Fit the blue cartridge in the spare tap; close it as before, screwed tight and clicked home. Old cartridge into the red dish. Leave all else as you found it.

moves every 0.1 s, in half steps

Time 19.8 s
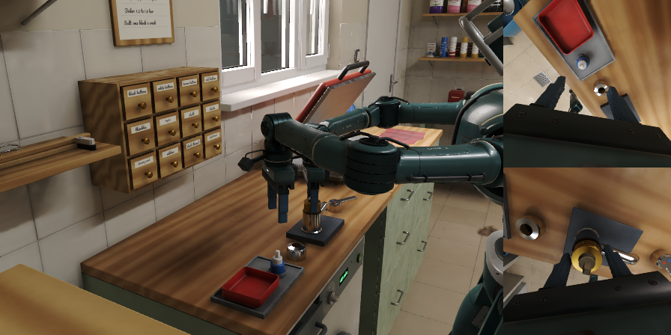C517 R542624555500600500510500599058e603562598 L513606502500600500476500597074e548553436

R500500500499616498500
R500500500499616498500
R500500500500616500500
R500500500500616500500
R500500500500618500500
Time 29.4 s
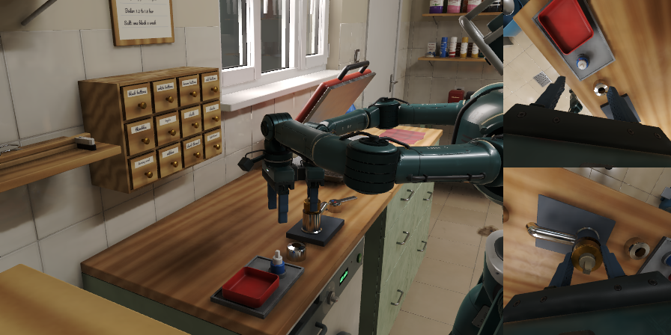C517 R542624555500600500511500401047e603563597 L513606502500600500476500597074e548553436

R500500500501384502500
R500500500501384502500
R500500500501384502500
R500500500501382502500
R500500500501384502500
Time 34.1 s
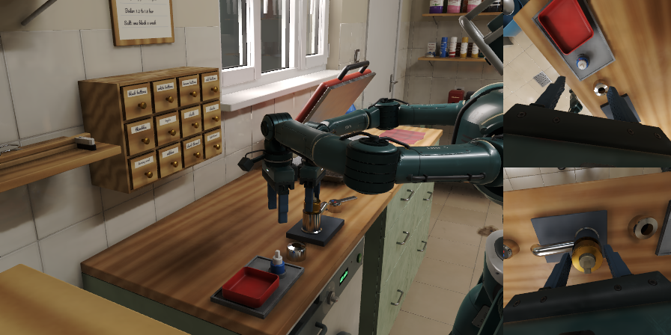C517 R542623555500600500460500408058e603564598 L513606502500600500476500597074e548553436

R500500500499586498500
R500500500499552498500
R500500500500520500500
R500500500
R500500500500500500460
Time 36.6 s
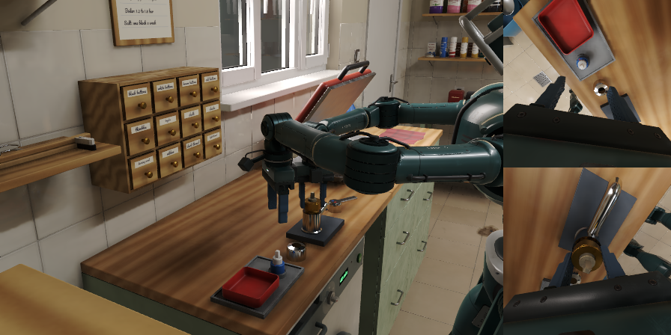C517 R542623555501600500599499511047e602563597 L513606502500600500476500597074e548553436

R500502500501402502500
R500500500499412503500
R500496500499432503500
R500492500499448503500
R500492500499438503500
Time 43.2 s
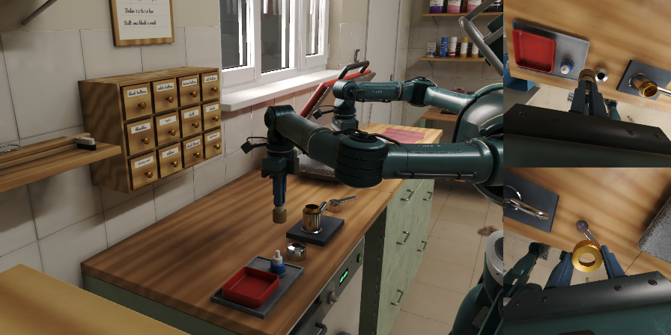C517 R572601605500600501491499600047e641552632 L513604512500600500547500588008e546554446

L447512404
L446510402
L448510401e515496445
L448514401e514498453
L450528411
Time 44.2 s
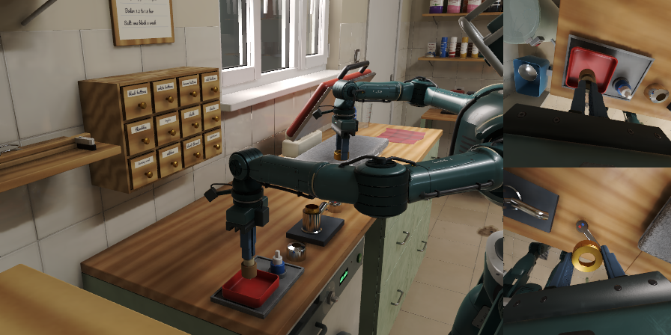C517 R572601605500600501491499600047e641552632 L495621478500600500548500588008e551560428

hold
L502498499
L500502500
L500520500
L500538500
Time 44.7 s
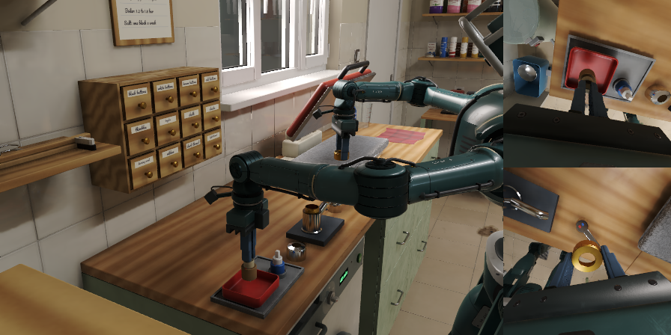C517 R572601605500600501491499600047e641552632 L495623478500600500547500588008e551561428

L500542500
L500536500
L500528500
L500522500
hold
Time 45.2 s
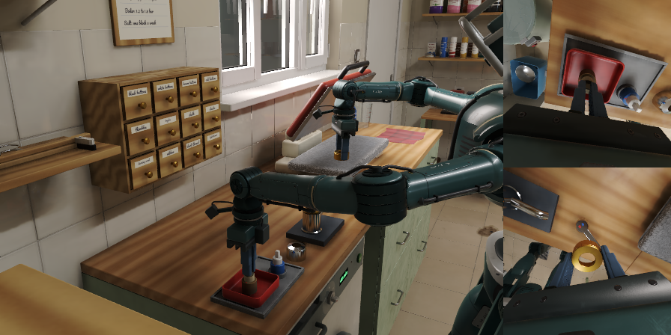C517 R572601605500600501491499600047e641552632 L495631478500600500548500588008e551564429

L500502500500502500528
hold
hold
hold
hold
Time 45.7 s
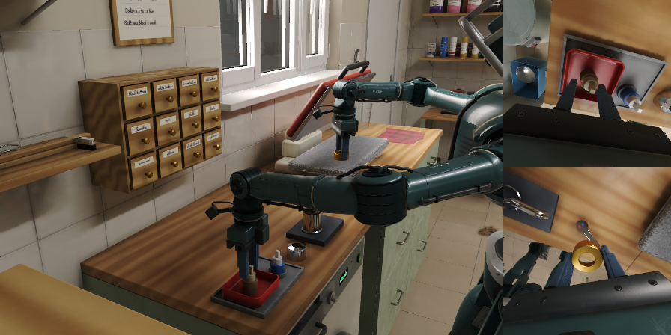C517 R572601605500600501491499600047e641552632 L495631478500600500548500588036e551565429

hold
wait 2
L500472500
L504444504
L523438528
L547456552
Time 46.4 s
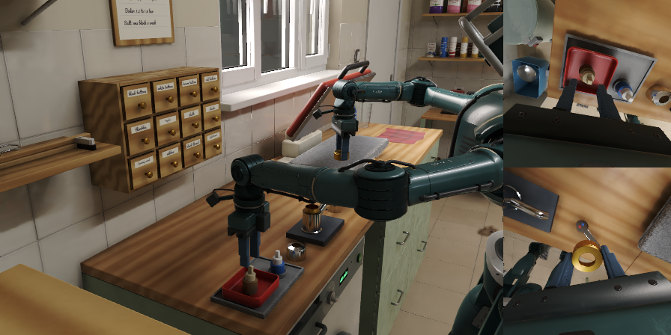C517 R572601605500600501491499600047e641552632 L497623480500600500548500588036e551561428

L561476572
L566492577
L558506565501498497500
L543514550
L523512528
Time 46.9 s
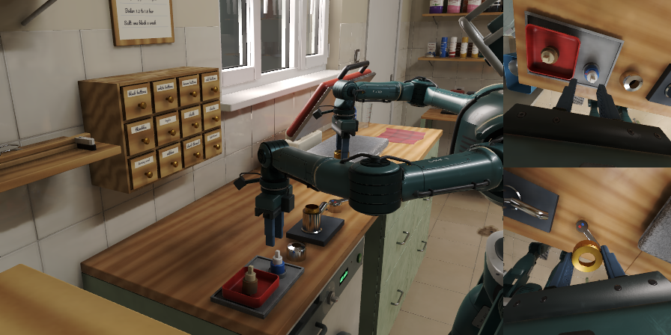C517 R572601605500600501491499600047e641552632 L512621497500600500547500588036e549561432

hold
hold
hold
L502524499500504500489
L502546499501506502500e499510503
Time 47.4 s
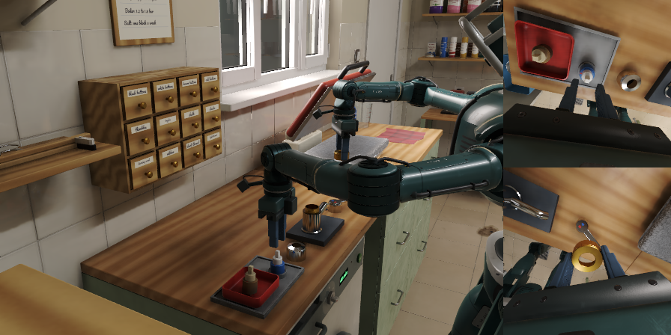C517 R572601605500600501490499600047e641552632 L513623498500600500548500588031e549562433

L502554499500506500500
L500544500
L500528500
hold
hold
L500500500500500500475
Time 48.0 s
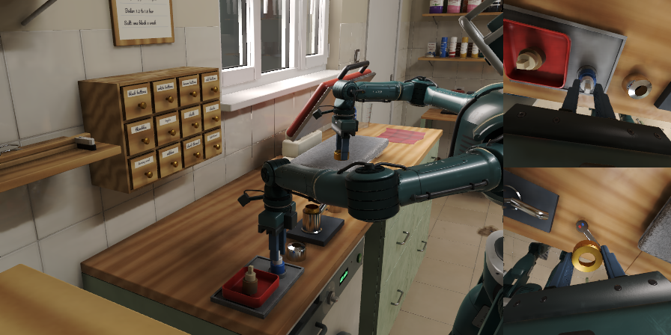C517 R572601605500600501491499600047e641552632 L513632498501600500551499586025e549565433

L500500500
hold
hold
hold
hold
L500496500
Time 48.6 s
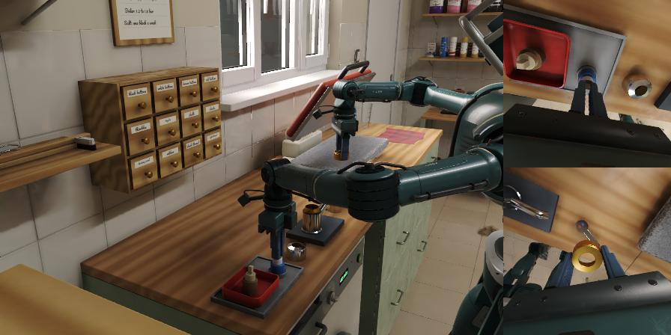C517 R572601605500600501491499600047e641552632 L513632498501600500551499586008e549565433

L500482500
L500466500
L500450500
L501436502
L505418509
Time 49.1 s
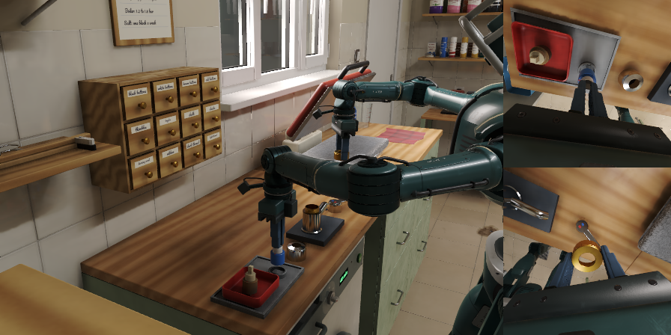C517 R572601605500600501491499600047e641552632 L513624498500600500550500586008e549561433

L508408521
L519422551500498500500
L532446580
L539466599
L539474604500498500500
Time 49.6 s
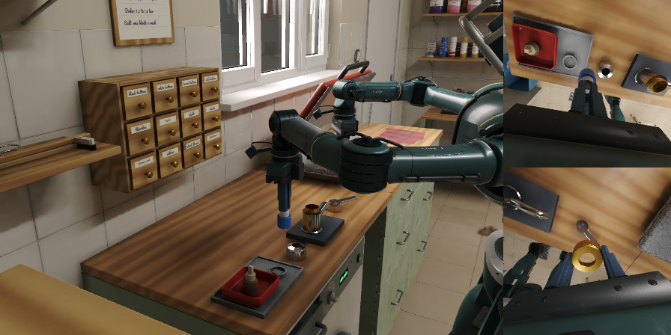C517 R572601605500600501491499600047e641552632 L519605513500600500550500587008e547554444

L539478604
L541478603
L546480600500498500500
L552484597
L560490593
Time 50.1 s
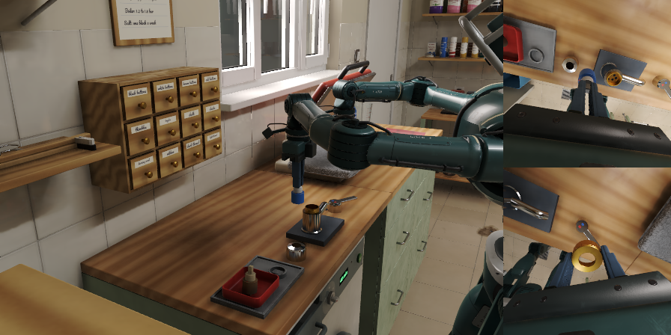C517 R572601605500600501491499600047e641552632 L530600540500600500548500588008e547551467

L564500582e516490571
L552518559
L533532535500498500500
L513528513
hold
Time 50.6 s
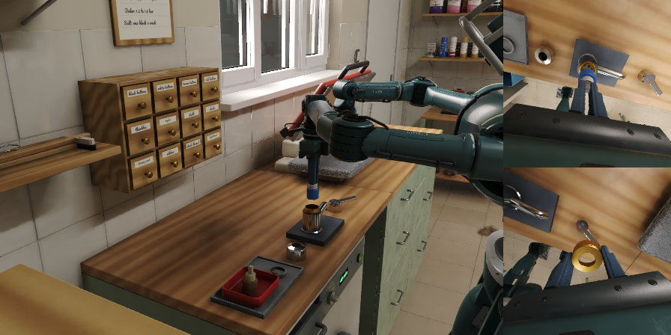C517 R572601605500600501491499600047e641552632 L541604553500600499547501588008e549552479

L500500500
hold
L500502500
L500518500
L500534500502498499500
L500534500
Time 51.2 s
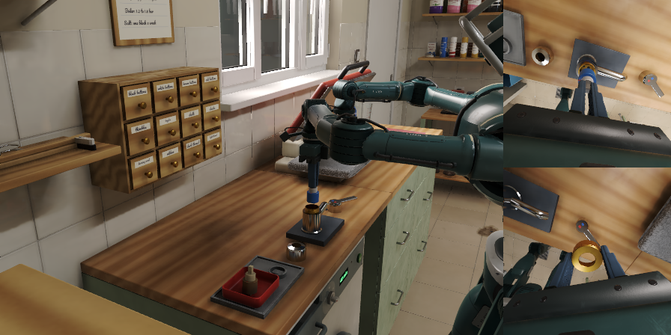C517 R572601605500600501491499600047e641552632 L541608553500600500547500588008e549554479

L498526501
L500524500
L500524500
L500522500
L500518500
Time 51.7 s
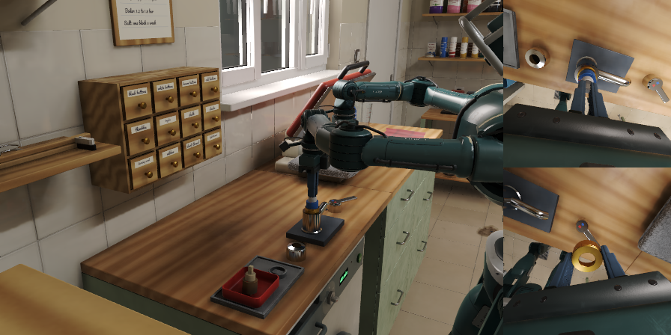C517 R572601605500600501491499600047e641552632 L541614553501600500546499589008e549557478

L500512500
hold
hold
hold
L500502500500500500522
hold
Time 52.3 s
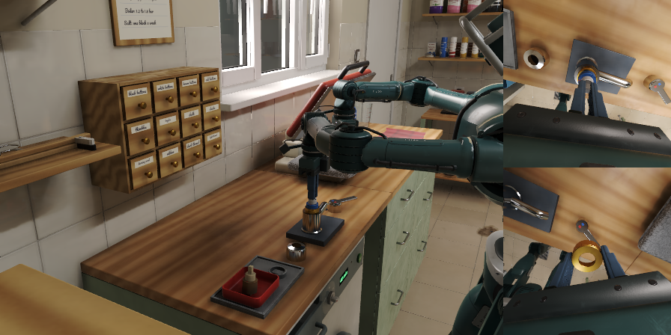C517 R572601605500600501491499600047e641552632 L541616553500600500546500589011e549558478

hold
hold
hold
L500500500
L500484500
L500458500
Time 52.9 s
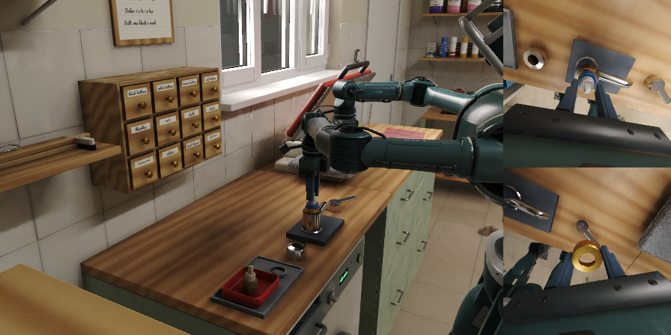C517 R572601605500600501491499600047e641552632 L541615553500600500546499589030e549558478

R491500487 L494434488
R476500461498496501500 L482428464
R458500431500490500500 L467444438
R446498411500488500500 L454472418500500500500
R441498402500486500500 L449494409
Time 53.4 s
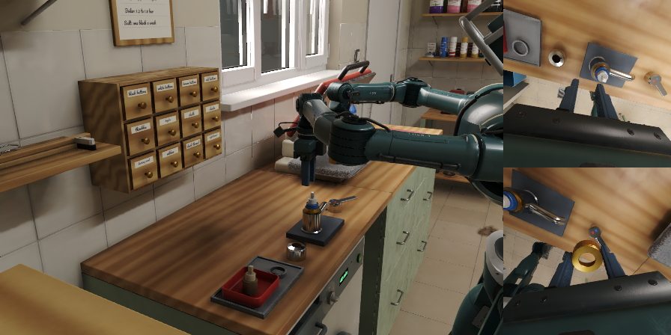C517 R566601595500600500486500599047e630552626 L536601545500600501546499589030e547551468

R441500402498486501500 L448500407
R441500402498486501500e423494436 L448502407
R439500401500488500500e424488426 L448502406
R439500401501488502500 L448502406
R442504404501488502500 L448500407
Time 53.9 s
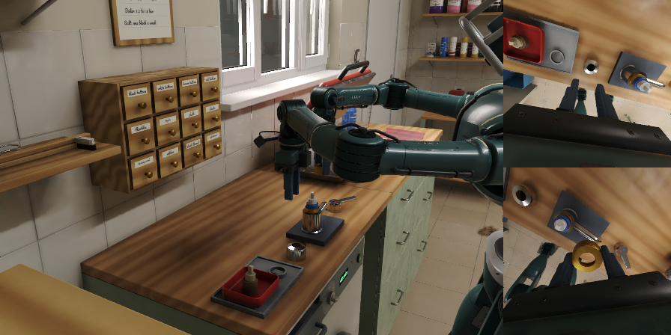C517 R549601567501600500473500596047e610550608 L522601518500600501547499588030e546552447

R453514421498488501500 L452500414
R470534450498490501500 L458500427
R486538478 L472500449
R495522494 L486500478
L497500495
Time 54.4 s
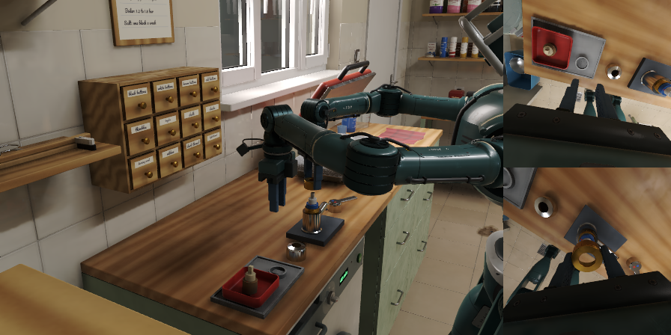C517 R541608555500600500467500594047e603553598 L513601502501600501547499588030e548553436

hold
hold
R502520499
R502542499
R502552499502500499500
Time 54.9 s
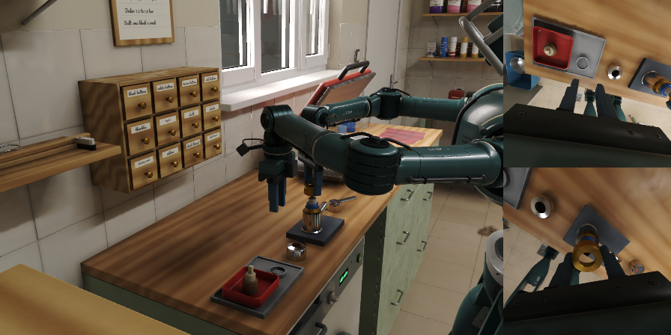C517 R542613555500600500467500594047e603556598 L513601502501600500546499589030e548553436

R500544500
R500536500
R501532502
R501528502
R500524500
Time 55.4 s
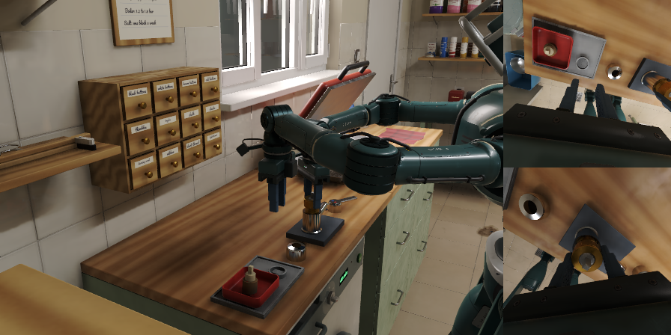C517 R542621555500600500467500594047e602560597 L513601502500600500547499589030e548553436

R500516500
hold
hold
R501504502500534500500
R501504502500570500500
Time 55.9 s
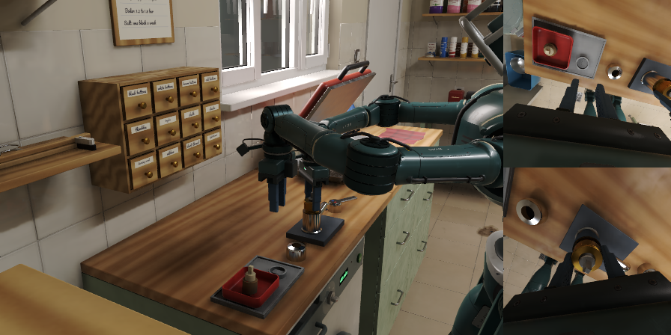C517 R542623555500600500482500598047e602561597 L513601502500600500546499589030e548553436

R501504502500596500500
R501504502500604500500
R501504502500610500500
R501504502500612500500
R501504502500610500500
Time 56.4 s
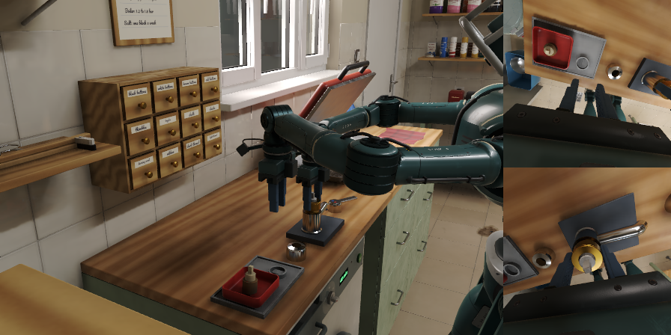C517 R542623555500600501568499573047e602562597 L513601502501600500546499589030e548553436

R501504502500610500500
R501502502500610500500
R501502502498610501500
R501502502498610501500
R501502502500610500500
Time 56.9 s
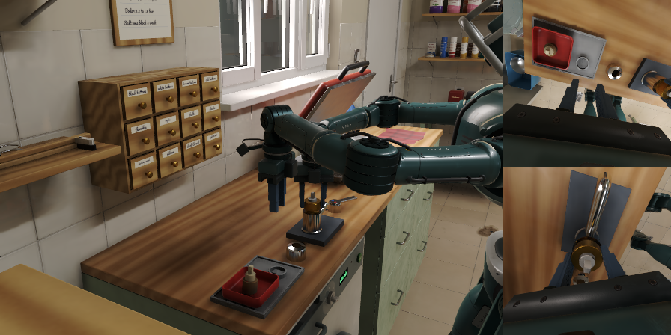C517 R542623555500600500600500494047e602562597 L513601502501600500546499589030e548553436

R501502502500610500500
R501502502500610500500
R501502502500608500500
R501502502500610500500
R501502502500610500500
